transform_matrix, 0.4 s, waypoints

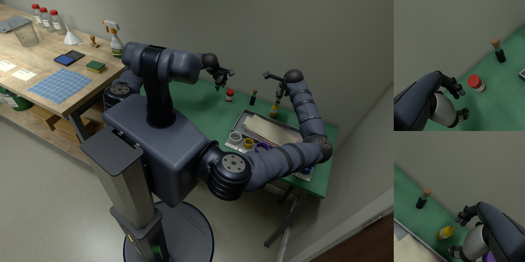R 686 -134 131, -1 0 -100, 95 31 -1, 47, tips 15 16 124, 23 78 125, 6 78 125, -10 40 66, -21 39 60. L 599 148 112, 0 0 -100, -100 -9 0, 26, tips 15 -26 124, 23 -67 126, 6 -67 125, -10 -40 66, -21 -39 59. Base. Camera -247 -343 867, 53 39 -75, 62 -78 3
right matrix: -0.305 0.952 -0.008 0.686 0.952 0.305 0.002 -0.134 0.004 -0.007 -1.000 0.131; gripper: 0.047; thumb: 0.015 0.016 0.124; index: 0.023 0.078 0.125; middle: 0.006 0.078 0.125; ring: -0.010 0.040 0.066; little: -0.021 0.039 0.060
left matrix: 0.085 -0.996 0.000 0.599 -0.996 -0.085 0.000 0.148 0.000 0.000 -1.000 0.112; gripper: 0.026; thumb: 0.015 -0.026 0.124; index: 0.023 -0.067 0.126; middle: 0.006 -0.067 0.125; ring: -0.010 -0.040 0.066; little: -0.021 -0.039 0.059
base: 0.000 0.000 0.000

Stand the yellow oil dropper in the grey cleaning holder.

right matrix: -0.312 0.950 0.003 0.709 0.950 0.312 0.003 -0.131 0.002 0.004 -1.000 0.131
left matrix: 0.083 -0.997 -0.002 0.599 -0.997 -0.083 0.005 0.151 -0.005 0.002 -1.000 0.112; thumb: 0.015 -0.027 0.125; index: 0.024 -0.067 0.126; middle: 0.007 -0.068 0.125; ring: -0.010 -0.041 0.065
base: 0.000 0.000 0.001
